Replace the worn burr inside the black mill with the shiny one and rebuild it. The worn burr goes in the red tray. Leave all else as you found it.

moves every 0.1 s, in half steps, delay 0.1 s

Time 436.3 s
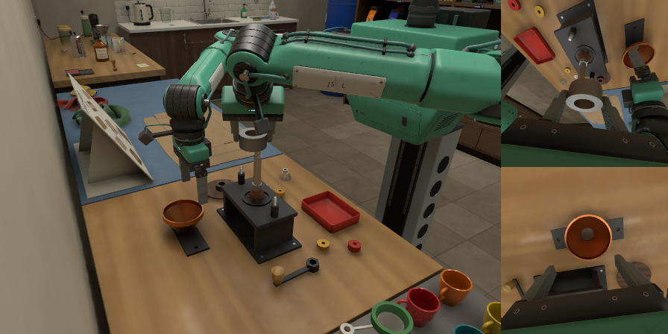C529 R472608424499600500452500588080e488545517 L502581412502586550400501502057e593537369

R583392507500500500460 L482606434e489558500
R585392507500498500468 L483606438e483558505
R588396505 L484606440e479558511
R591406506502500499500 L485608441
R587440506 L486612450
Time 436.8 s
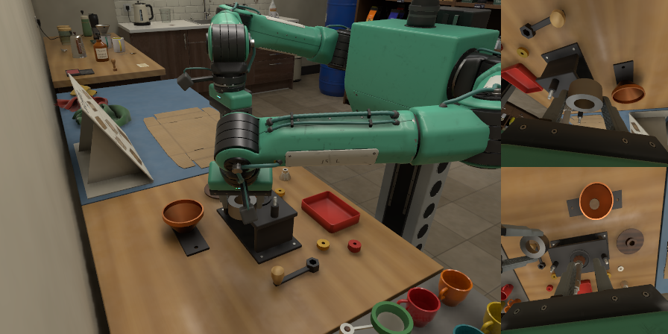C529 R495580425499600500451500587030e490529519 L497611394502586550400501502057e589553370

R578472505 L488614460499498503500
R545492504 L491596473e470556523
R516496502 L495572483e475542523
Re503496497 L499536492e482524518
L500508500
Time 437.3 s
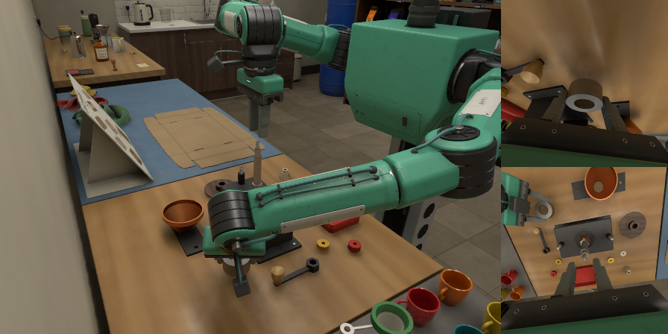C529 R505577425499600500452499587030e492526518 L494634387501586550400500502057e585566374

hold
hold
hold
hold
hold
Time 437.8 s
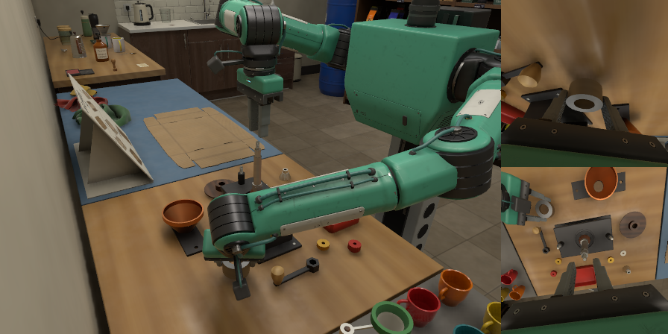C529 R505577425499600500452499587030e492525518 L494634387501587550400500501057e585565374

R500498504
hold
hold
hold
R503524501 L503516501
R503548501 L503532501
